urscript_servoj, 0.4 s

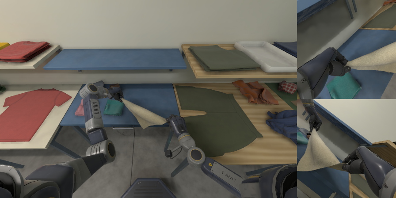R joints 98 43 -144 112 -72 -32 102, 446 -120 934, 68 19 -71, 68 19 70, 0, tips 16 42 125, 22 56 127, 2 50 125, -12 47 122, -28 49 110. L joints -3 37 24 72 26 -81 -41, 612 183 934, 4 -25 -97, -89 43 -15, 0, tips 15 -40 125, 21 -51 126, 4 -51 126, -13 -47 122, -28 -49 109. Torso joints 642. Base. Head 0 48. Camera 112 -1 1501, 67 0 -75, 0 -100 0
servoj([1.7103, 0.7430, -2.5105, 1.9587, -1.2489, -0.5551, 1.7773]) # right
rq_move(255) # right
set_thumb([0.016, 0.042, 0.125]) # right
set_index([0.022, 0.056, 0.127]) # right
set_middle([0.002, 0.050, 0.125]) # right
set_ring([-0.012, 0.047, 0.122]) # right
set_little([-0.028, 0.049, 0.110]) # right
servoj([-0.0491, 0.6442, 0.4139, 1.2637, 0.4457, -1.4098, -0.7144]) # left
rq_move(255) # left
set_thumb([0.015, -0.040, 0.125]) # left
set_index([0.021, -0.051, 0.126]) # left
set_middle([0.004, -0.051, 0.126]) # left
set_ring([-0.013, -0.047, 0.122]) # left
set_little([-0.028, -0.049, 0.109]) # left
set_torso([0.642])
set_base([0.000, 0.000, 0.0000])
set_head([-0.0015, 0.8391])

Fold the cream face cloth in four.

servoj([1.5345, 0.7431, -2.3785, 1.7984, -1.3019, -0.5549, 1.9421]) # right
set_thumb([0.020, 0.082, 0.102]) # right
set_index([0.019, 0.029, 0.114]) # right
set_middle([0.005, 0.039, 0.119]) # right
set_ring([-0.013, 0.047, 0.122]) # right
servoj([-0.0456, 0.6762, 0.4261, 1.0909, 0.4939, -1.2515, -0.8139]) # left
set_thumb([0.020, -0.080, 0.102]) # left
set_index([0.019, -0.027, 0.114]) # left
set_middle([0.005, -0.040, 0.119]) # left
set_ring([-0.013, -0.048, 0.122]) # left
set_head([-0.0030, 0.8408])
